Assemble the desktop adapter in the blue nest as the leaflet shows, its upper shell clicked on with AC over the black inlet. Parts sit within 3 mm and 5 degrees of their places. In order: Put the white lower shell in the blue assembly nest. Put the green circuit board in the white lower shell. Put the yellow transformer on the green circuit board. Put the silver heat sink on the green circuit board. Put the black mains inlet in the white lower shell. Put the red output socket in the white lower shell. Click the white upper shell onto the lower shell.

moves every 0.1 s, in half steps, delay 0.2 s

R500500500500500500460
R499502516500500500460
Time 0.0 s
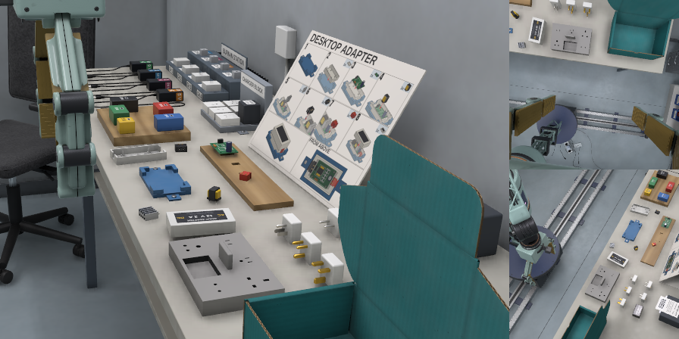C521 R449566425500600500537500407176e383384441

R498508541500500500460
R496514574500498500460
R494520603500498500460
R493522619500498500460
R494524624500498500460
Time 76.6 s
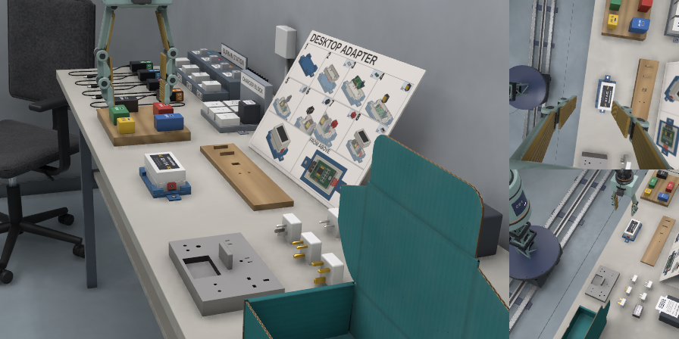C521 R445582566500600500593500536090e387402528

hold
hold
hold
hold
hold
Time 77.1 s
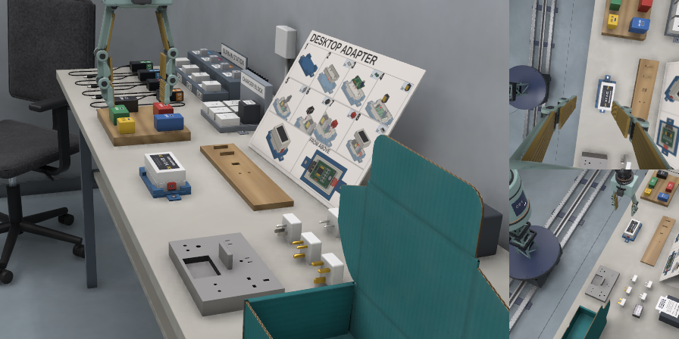C521 R445582566500600500593500536090e387402528

done
